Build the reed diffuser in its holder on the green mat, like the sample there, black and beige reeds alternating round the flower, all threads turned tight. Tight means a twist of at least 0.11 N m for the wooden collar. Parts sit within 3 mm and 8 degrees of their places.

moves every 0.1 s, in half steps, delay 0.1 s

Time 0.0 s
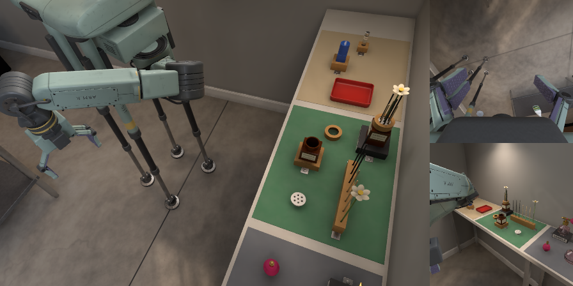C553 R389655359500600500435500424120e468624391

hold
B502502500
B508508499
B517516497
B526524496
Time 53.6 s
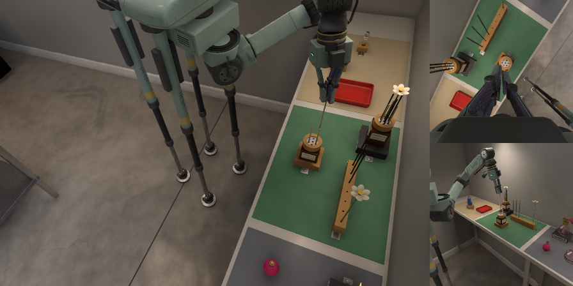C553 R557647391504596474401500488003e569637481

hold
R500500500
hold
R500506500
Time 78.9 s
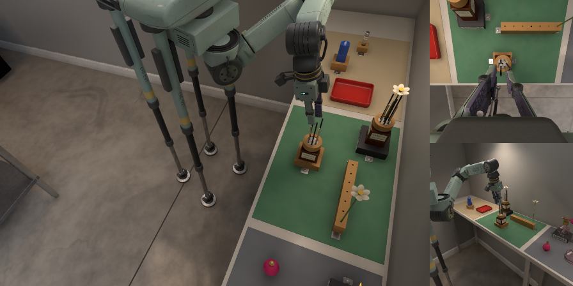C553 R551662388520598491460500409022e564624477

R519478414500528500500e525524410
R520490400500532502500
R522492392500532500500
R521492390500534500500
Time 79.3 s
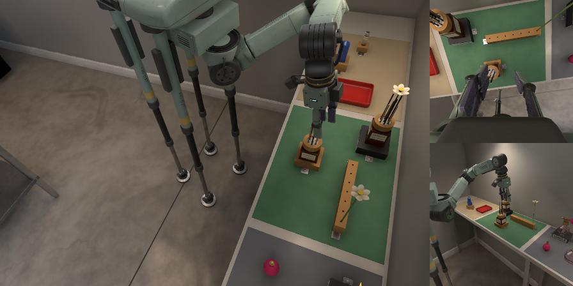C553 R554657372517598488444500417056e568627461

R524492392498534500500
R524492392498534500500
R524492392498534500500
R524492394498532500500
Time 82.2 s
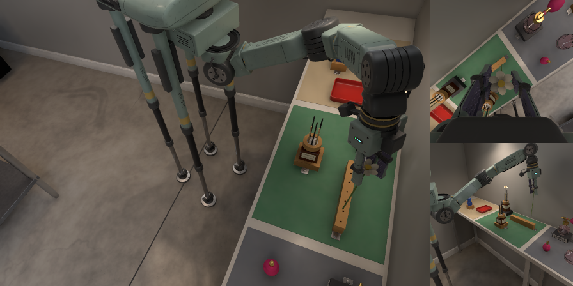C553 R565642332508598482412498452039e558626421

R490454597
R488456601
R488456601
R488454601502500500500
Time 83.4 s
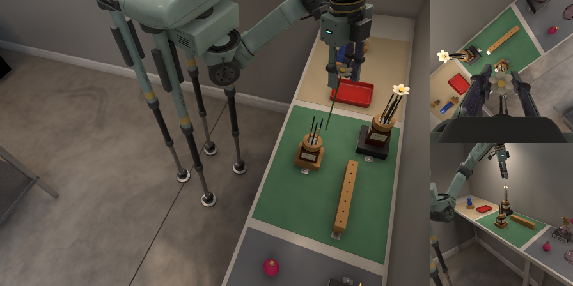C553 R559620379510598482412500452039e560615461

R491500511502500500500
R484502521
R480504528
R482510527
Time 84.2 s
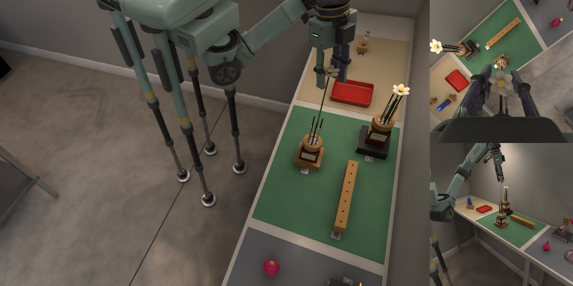C553 R554628385511598483412501452039e562619468

R500564502
R500550500
R500528500
R500510500
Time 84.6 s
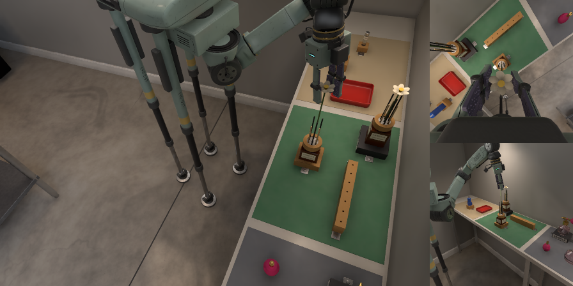C553 R554639385510598483413501452039e565624471

hold
hold
R500506500
R500516500
R500530500
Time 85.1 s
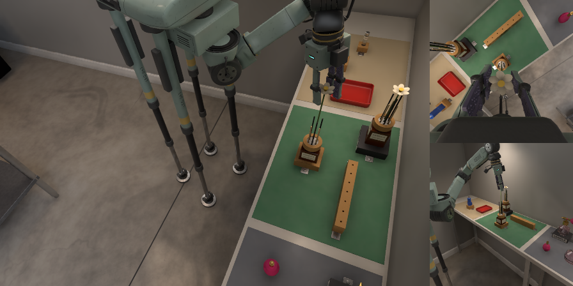C553 R554640385510598483412501452039e566625471

R500540500
R500556500
R502568500
R500572500e511532517
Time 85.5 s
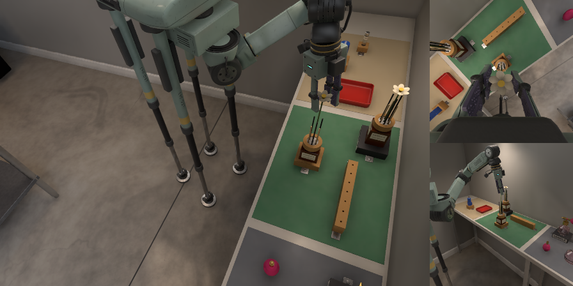C553 R554649385511598483413501452039e568631474

R500566500
R500550502
R500532500
R500514500
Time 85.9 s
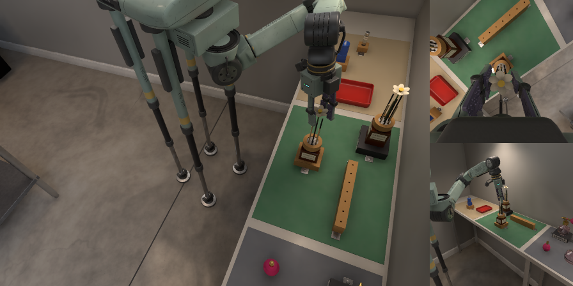C553 R554661385510598483412501452038e570635476

hold
hold
R500502500500500502518
hold
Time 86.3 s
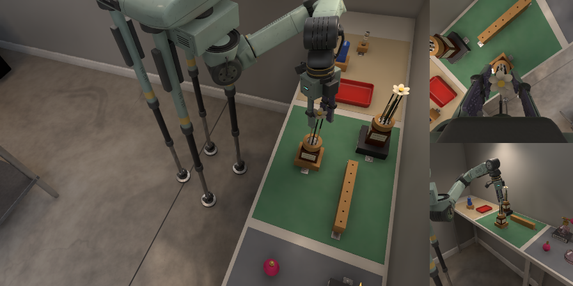C553 R554662385510598483413501452039e570636476

hold
hold
hold
hold
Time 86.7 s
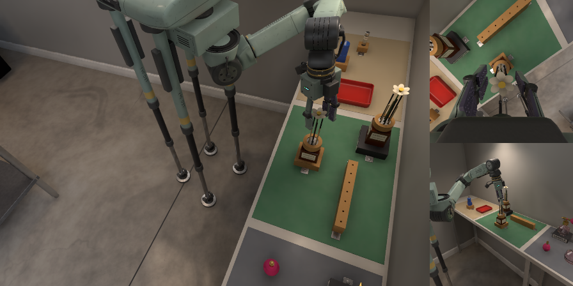C553 R554663385510598483413500452057e570636476

hold
hold
R498482502
R496462506
R493446513
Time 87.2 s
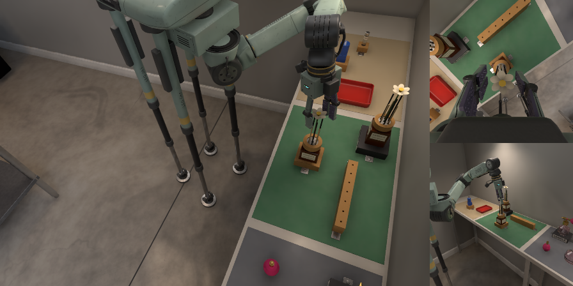C553 R554660385510598483413500452057e570636476

R488440521
R477450542
R467466561
R465482567
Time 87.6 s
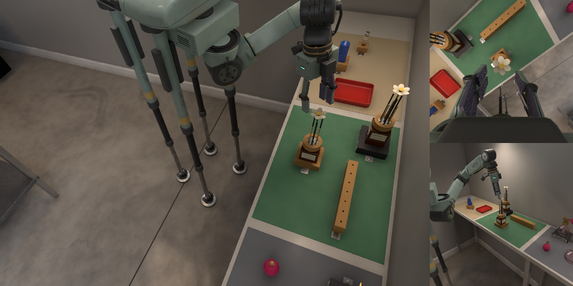C553 R551650391510598483413500452057e568631478

R471490559e486500545
R481496536
hold
R498502500502500500500
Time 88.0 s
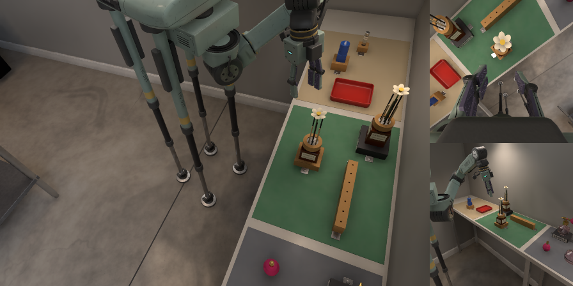C553 R545647401510598482413500451057e565631487

hold
hold
hold
hold
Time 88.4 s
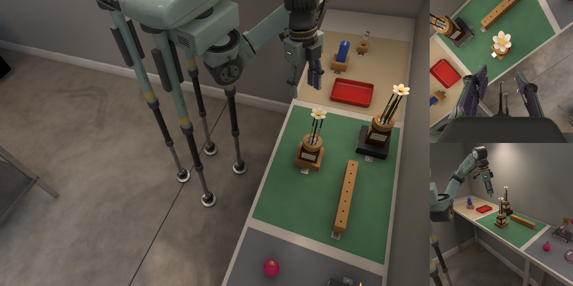C553 R545648401510598483413501451057e565631486

hold
hold
hold
hold
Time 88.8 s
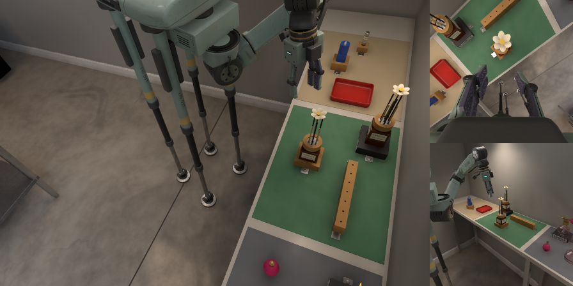C553 R545648401510598483413501451057e565631486

hold
hold
hold
hold
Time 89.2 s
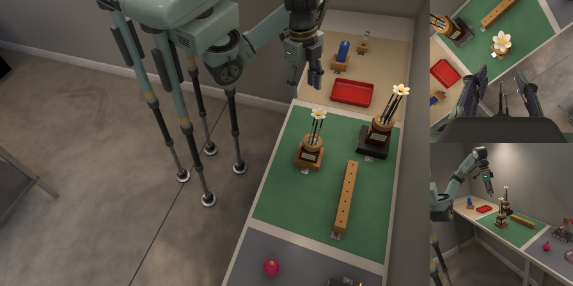C553 R545648401510598483413501451057e565631486

done
